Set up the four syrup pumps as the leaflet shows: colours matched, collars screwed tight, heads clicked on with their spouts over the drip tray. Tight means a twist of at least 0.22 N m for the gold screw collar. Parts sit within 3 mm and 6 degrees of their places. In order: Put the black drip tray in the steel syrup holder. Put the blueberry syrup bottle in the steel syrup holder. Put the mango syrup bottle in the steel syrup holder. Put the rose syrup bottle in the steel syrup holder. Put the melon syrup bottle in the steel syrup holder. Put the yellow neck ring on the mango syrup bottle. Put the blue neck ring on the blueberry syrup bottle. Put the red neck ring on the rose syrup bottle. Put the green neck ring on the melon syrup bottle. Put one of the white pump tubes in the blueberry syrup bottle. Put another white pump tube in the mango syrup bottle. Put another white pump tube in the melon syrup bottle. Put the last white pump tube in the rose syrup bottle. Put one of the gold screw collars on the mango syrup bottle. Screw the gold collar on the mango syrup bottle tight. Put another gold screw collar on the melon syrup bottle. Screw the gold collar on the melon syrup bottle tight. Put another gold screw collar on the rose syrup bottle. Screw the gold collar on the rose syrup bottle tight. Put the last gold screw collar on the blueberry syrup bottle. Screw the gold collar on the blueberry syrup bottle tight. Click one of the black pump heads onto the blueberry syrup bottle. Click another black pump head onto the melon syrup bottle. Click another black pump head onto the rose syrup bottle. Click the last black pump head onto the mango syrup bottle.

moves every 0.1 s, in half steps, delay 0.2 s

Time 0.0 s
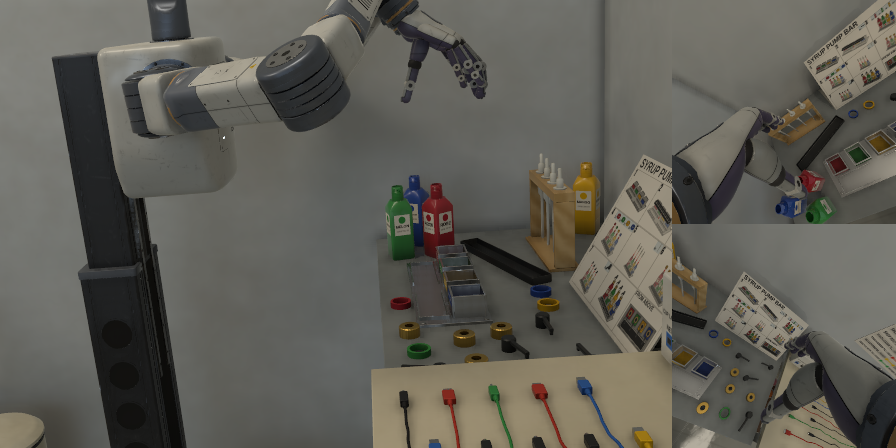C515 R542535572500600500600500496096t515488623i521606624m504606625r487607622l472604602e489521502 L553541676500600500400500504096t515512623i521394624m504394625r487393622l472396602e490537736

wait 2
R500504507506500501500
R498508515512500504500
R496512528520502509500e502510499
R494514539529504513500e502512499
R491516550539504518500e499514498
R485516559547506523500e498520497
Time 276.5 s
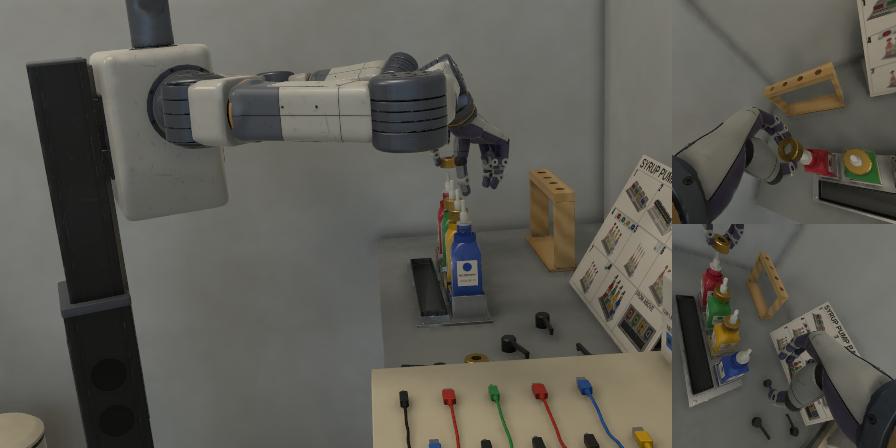C515 R559579591500600500576500565049t515515624i524579625m506579625r490540566l479539559e521531494 L557582674500600501411500454031t514477624i524431625m506432625r490458556l478458551e463541706

L498536504
L498546501
L500548500
L500544500
L500536500
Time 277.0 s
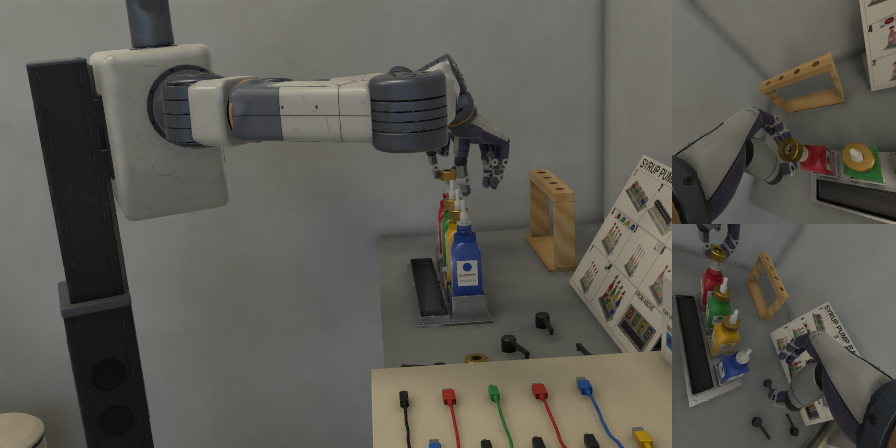C515 R559579591500600500576500564049t515515624i524579625m506579625r490540566l479539559e521531494 L556590675500600501411500454031t514477624i524431625m506432625r490458556l478458551e462545706

L500528500
L500518500
L500510500
hold
hold
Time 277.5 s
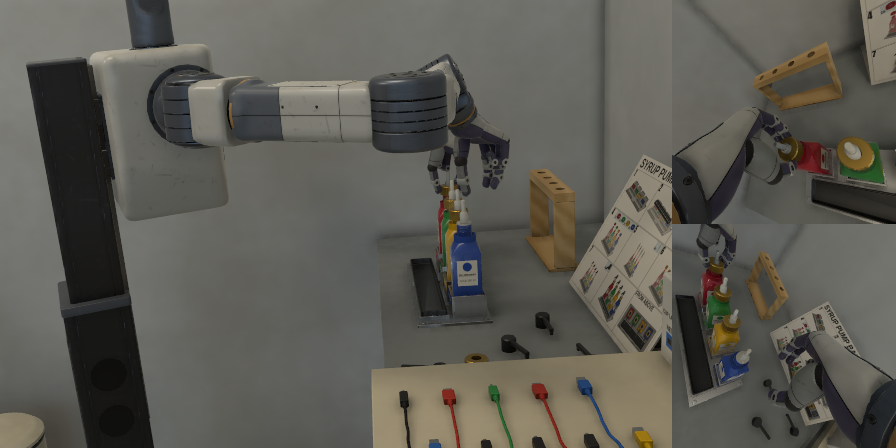C515 R559579591500600500576500564049t515515624i524579625m506579625r490540566l479539559e521531494 L556598675500600501411501454030t514477624i524431625m506433625r490458556l478458551e462549706

hold
L500506500500516500500t503478494i498513497m500508498e492490510
L500506500500536500500t504472491i498515496m499511497r500499500
L501506502498562501500t504471491i498516496
L503506501498582501500t503471491
L502506499500588500500i498517495m500511496e480488517
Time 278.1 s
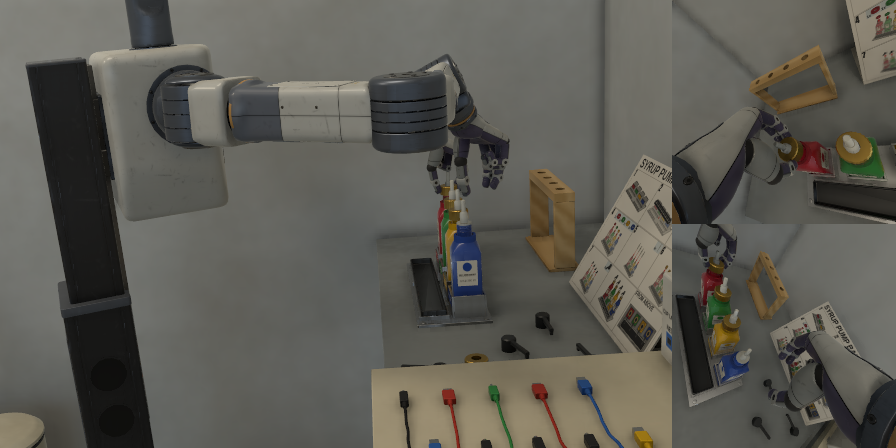C515 R558579591500600500576500565049t515515624i524579625m506579625r490540566l479539559e521531494 L556598675501600501407501464030t515477624i524431625m506433625r490458556l478458551e460548708

L502506499500584500500
L502506499500580500500
L501506497498578501500
L499506498498582501500
L499506498500590500500
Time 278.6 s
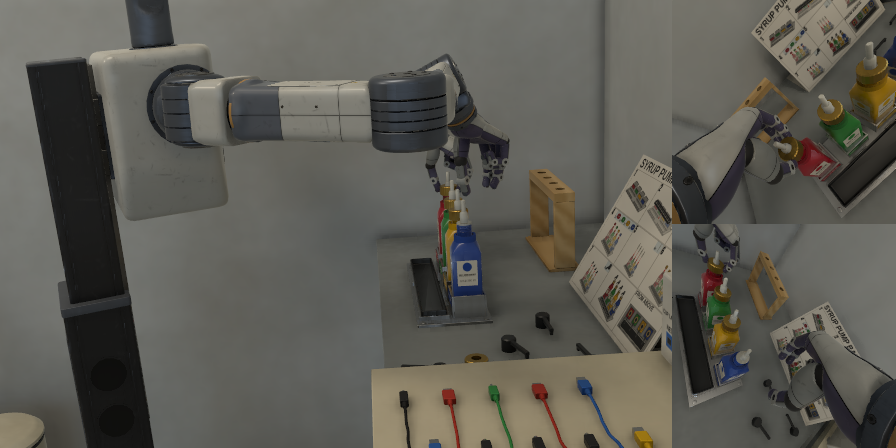C515 R559579591500600500576500564049t515515624i524579625m506579625r490540566l479539559e521531494 L557598675501600501404501529029t515476624i525431625m505434625r490457556l478458551e457546710

L501506497500594500500
L501506497501592502500
L499506498501584502500
L497506499498554501500
L497506499498522501500
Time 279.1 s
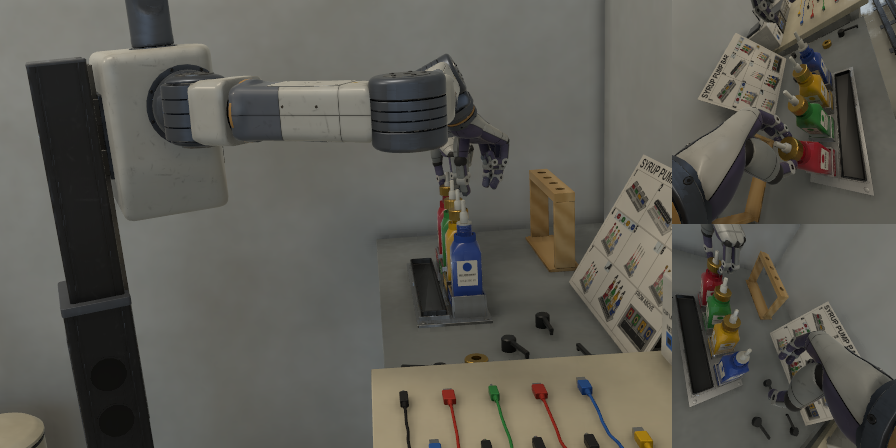C515 R559579591500600500576500564049t515515624i524579625m506579625r490540566l479539559e521531494 L557598674501600500459500591029t515476624i525431625m505434625r490457556l478458551e469548699

hold
hold
L497506502501498502500t502478494i498513497m500508498
L497506502501488502500t501493498i499504499m500503499
L497506502501458502500t500501500i500499500m500499500e455508552
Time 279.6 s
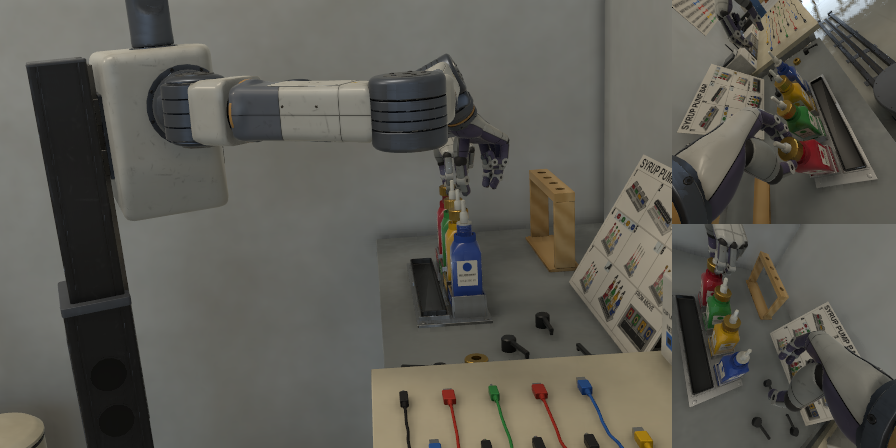C515 R558579591500600500576500565049t515515624i524579625m506579625r490540566l479539559e521531494 L557598674501600499481501598029t514476624i525431625m505434625r490457556l478458551e476547691

L495506503500428500500t501503500i500497500m500497500
L495504503500414500500t501505500i500495500m500495500
L496500500499412498500t502508500i499492500m500490500r500501502l501502502
L497498499499414498500t501505500i499493499m501491499r500502506l500501502e445484548
L498500497499416498500t501502500i499497500m501494500r500501504l500502505
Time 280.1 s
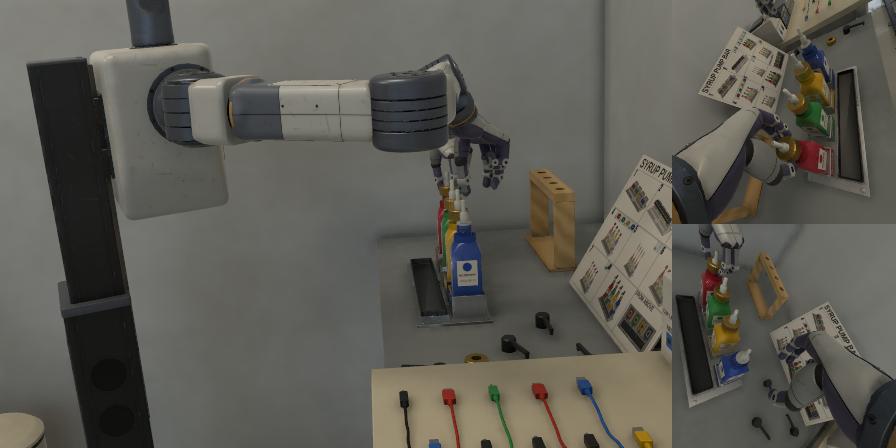C515 R559579591500600500576500565049t515515624i524579625m506579625r490540566l479539559e521531494 L557599675500600501441500581036t514480624i525427626m505429625r490457556l478458551e464549703

L499498498499418498500m501499500r500501503e477490519
L499500498499418498500i500502500r500500502l500500502
L502500499500418500500l501500502
L502500499500414500500i500501500r500500502
L502500499500406500500r500500502l500500502
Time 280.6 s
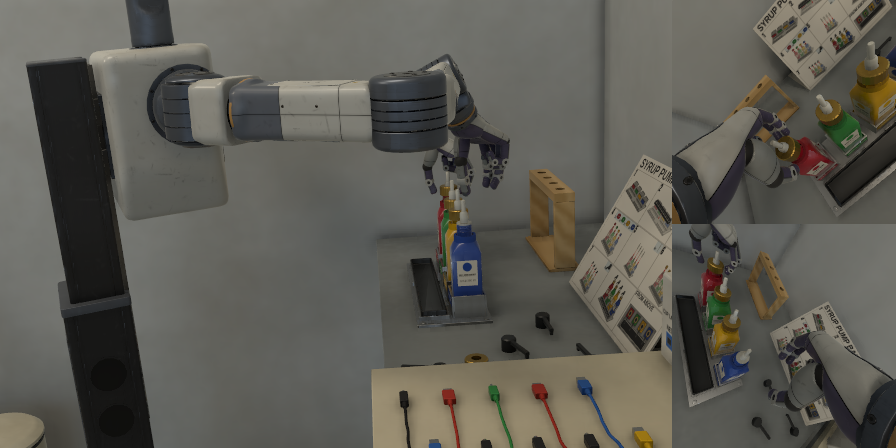C515 R559579591500600500576500564049t515515624i524579625m506579625r490540566l479539559e521531494 L556599675501600501402500518047t515484624i524422625m506422625r490459561l478460556e456546711

L502500499500398500500l500500502e548504460
L502500499500396500500r500500502
L500500500501394502500
L500500500501392502500e567508423
L500500500501392502500r500501501
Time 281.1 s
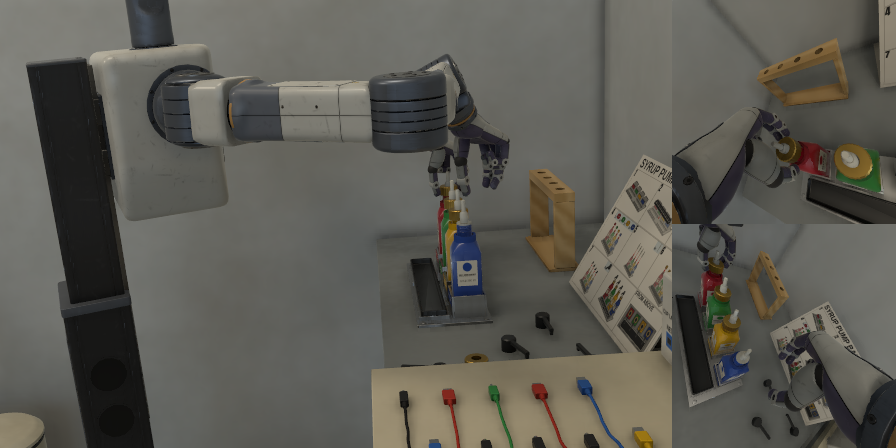C515 R559579591500600500576500564049t515515624i524579625m506579625r490540566l479539559e521531494 L556598675501600500422501437046t515484624i524423625m506422625r490459564l478460559e465547703

L499500498501394502500
L499502498500396504500
L499502498499404503500e555494402
L499502498499412503500
L497500499501440502500
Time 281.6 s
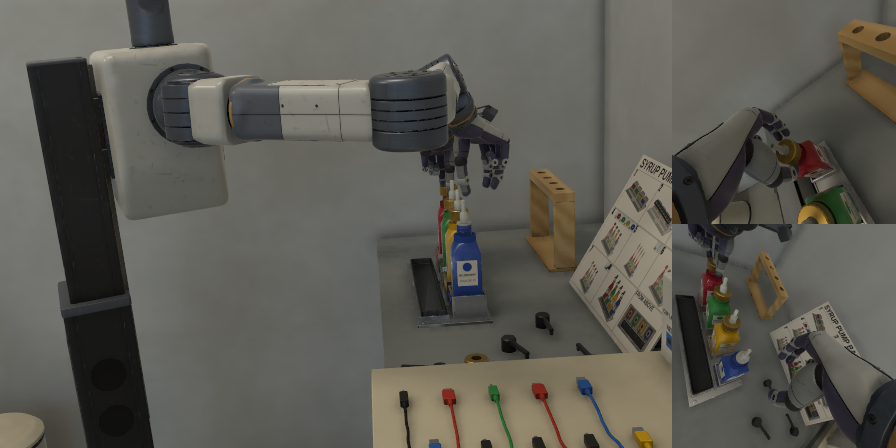C515 R559579591500600500576500564049t515515624i524579625m506579625r490540566l479539559e521531494 L557598675501600500506500400046t515484624i524423625m506422625r490460566l478460559e481550681

hold
L497500499
L500500500500500500500
hold
hold
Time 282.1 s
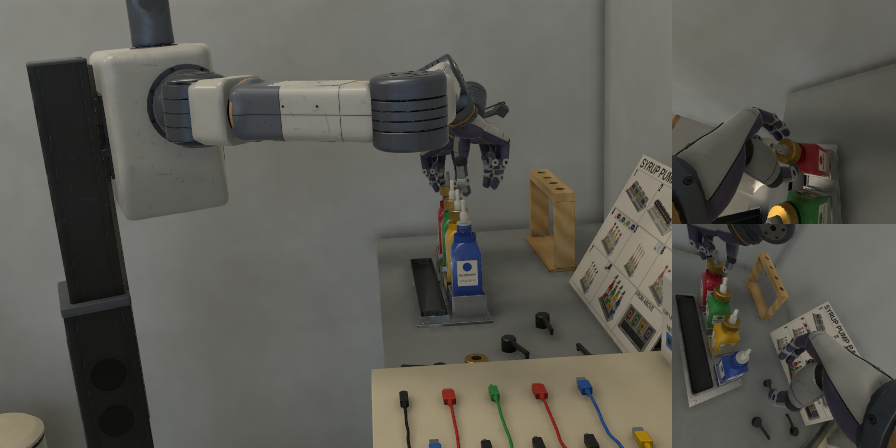C515 R559579591500600500576500565049t515515624i524579625m506579625r490540566l479539559e521531494 L556598675500600501548501412046t515484624i524423625m506422625r490460566l478460559e487547668

hold
hold
L500500500500504500500t500491500i500510500m500509500
L500500500500512500500t500488500i500512500m500512500
L500502500500544500500i500507500m500511500
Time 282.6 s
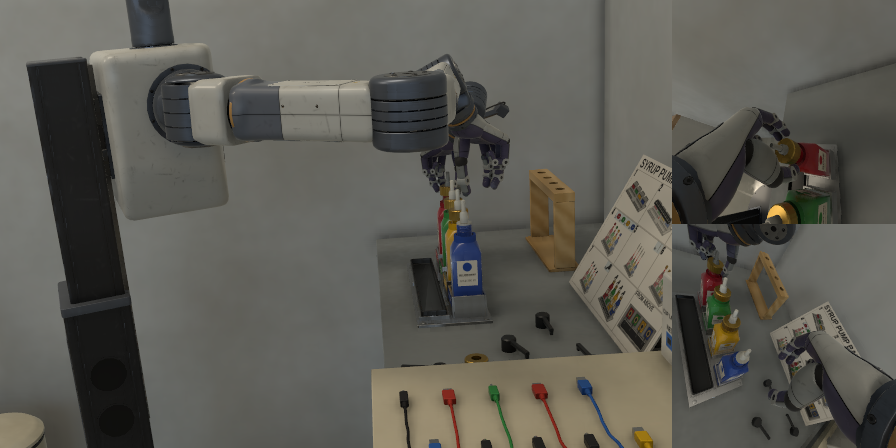C515 R559579591500600500576500564049t515515624i524579625m506579625r490540566l479539559e521531494 L556598674499600501548501412046t515484624i524423625m506422625r490460566l478460559e488547667

L498502501500576500500t500495499i499501499m500500499e462508587
L497502502498596501500t501485496i499505498m500504497r500500497l500500498
L497502502498602501500t502475492i498511496m499509495
L499502503500602500500t501475492l501500497
L499500503500604500500t501473492i498514496m499513496r500500497e438490586
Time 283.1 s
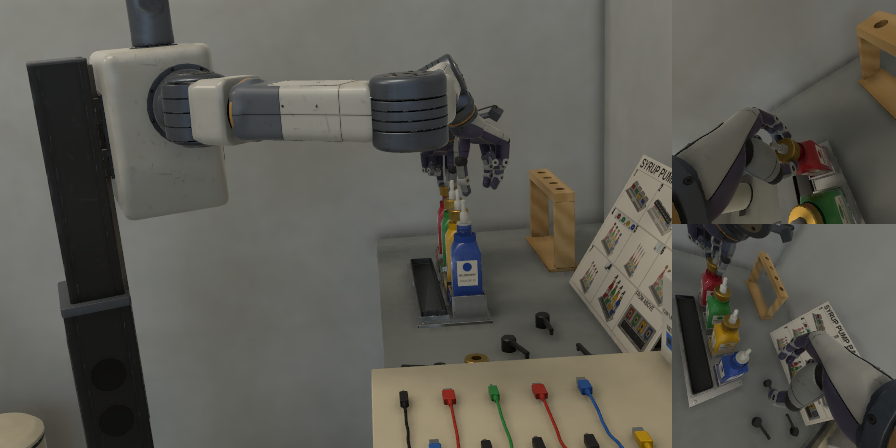C515 R559579591500600500576500564049t515515624i524579625m506579625r490540566l479539559e521531494 L556598674500600501502501400033t516478624i524430625m506429625r490460565l478460559e481549682

L499500503500604500500t500474492l501499498
L499500503498606501500r500500497l500500498
L499502503497604499500r500500497l500500498e438490560
L499502503497604499500
L501500502499598498500r499499497l500499498
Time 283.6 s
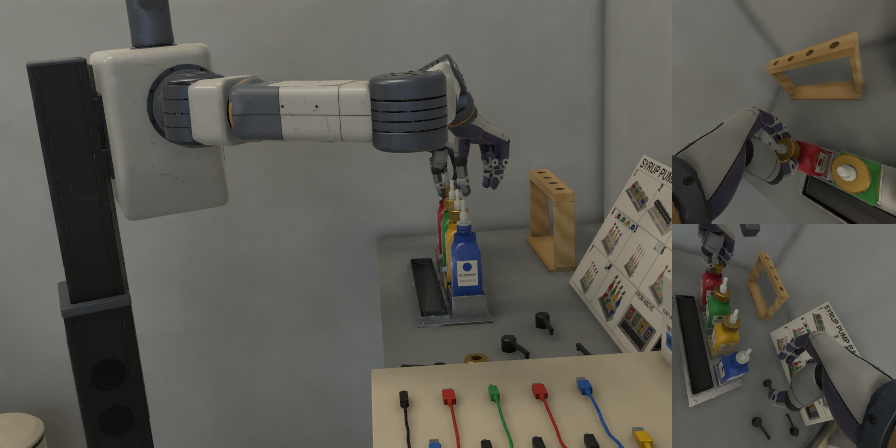C515 R559579591500600500576500564049t515515624i524579625m506579625r490540566l479539559e521531494 L556599674499600501420500440030t516476624i523431625m505430624r491460561l479460555e465547703

L502500503499588498500e474482523
L502500503499582498500
L502500503497578499500t499474492i499514497r500499499l500499498
L502500503497576499500
L502500503498578501500
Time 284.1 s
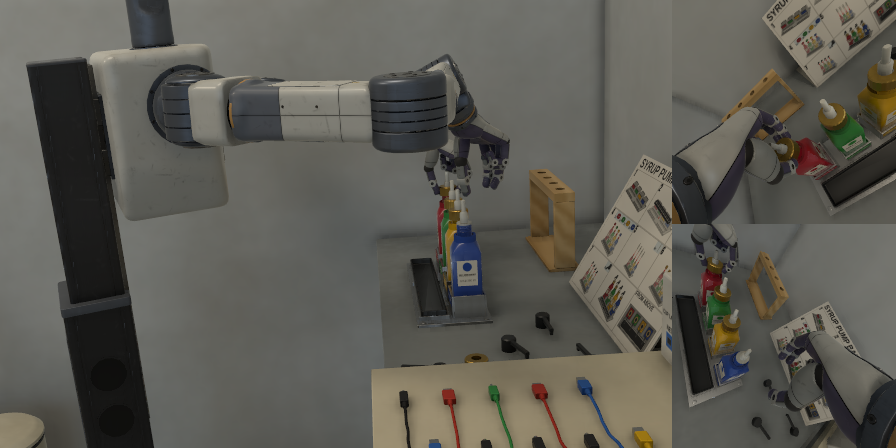C515 R559579591500600500576500564049t515515624i524579625m506579625r490540566l479539559e521531494 L556599674500600501402500521030t516476624i523431625m505430624r490459557l478459552e456544711

L502500503500584500500r500499499
L502502503498586501500
L502502503498588501500
L503502501500590500500
L502500499500560500500
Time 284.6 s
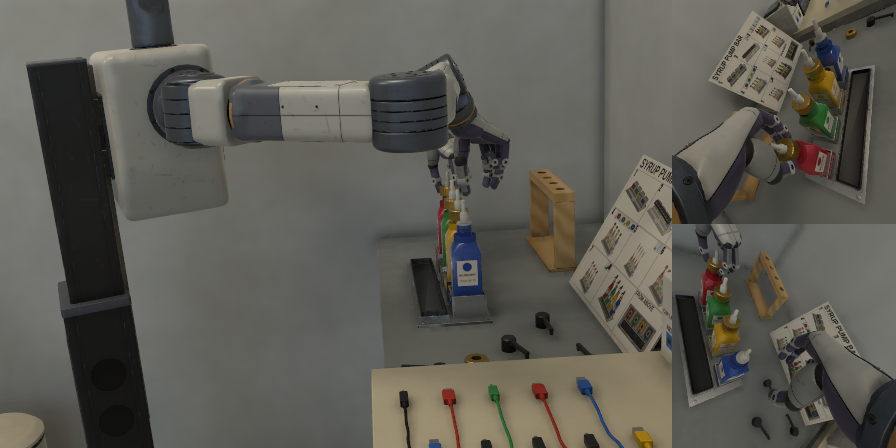C515 R559579591500600500576500564049t515515624i524579625m506579625r490540566l479539559e521531494 L556599674501600500441500581030t515476624i524431625m505430625r490458556l478458551e463548704

L500500500499526503500
L499500503
hold
Lt500477493i499511497m501511497r500499500
L501500502500496500500t500490498i499505499m500505499
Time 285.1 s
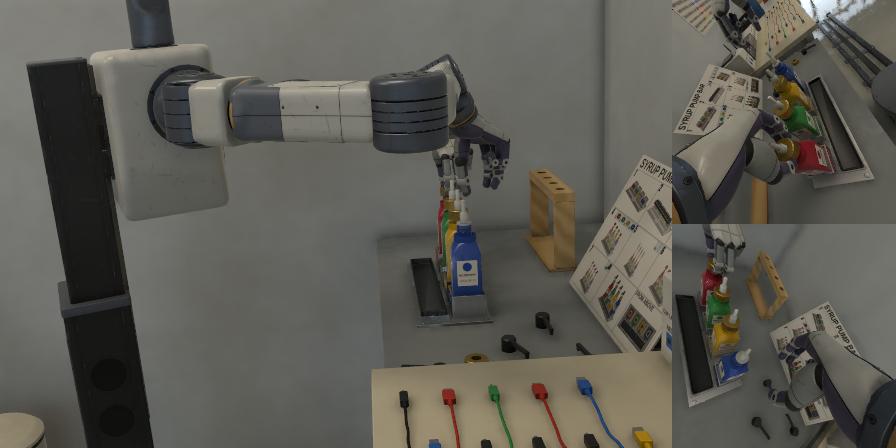C515 R559579591500600500576500564049t515515624i524579625m506579625r490540566l479539559e521531494 L556599674500600499482501598030t515476624i524431625m505430625r490458556l478458551e475547692

L501500502502492499500t500501500i500499500m500499500r500501500
L501500502502464499500t500503500i500497500m499498500r500501500e464504544
L501502502500430500500t500504500i500495500m499496500
L498502501500410500500t501507500i500493500m500493500r500500503l500501503
L497500499499410498500t501505500i499493500m501495500r500501503e435492562
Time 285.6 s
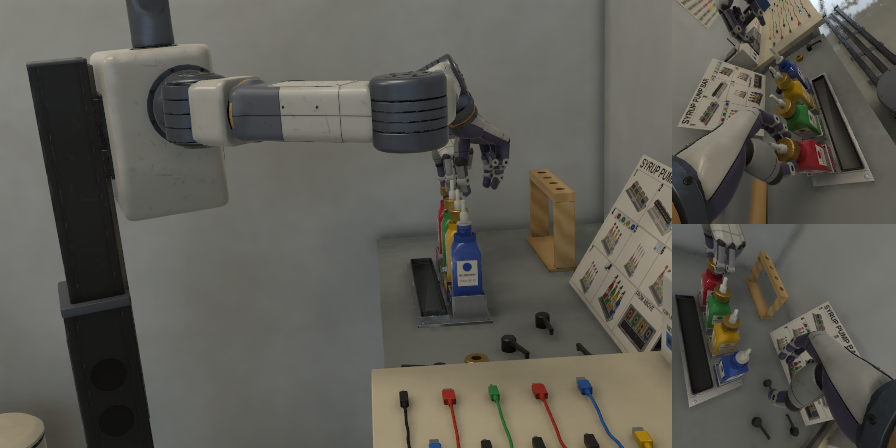C515 R559579591500600500576500564049t515515624i524579625m506579625r490540566l479539559e521531494 L557599674501600500471500596034t514478624i524429625m506428625r490458556l478458551e472547696

L499498498499412498500m501498500r500501507l501502506
L501498497499418498500i500499500l500501504
L500500496499420498500i500501500l500500503
L501500497499422498500r500500502l500500502e491492508
L500500500497420499500i500501500r500500502
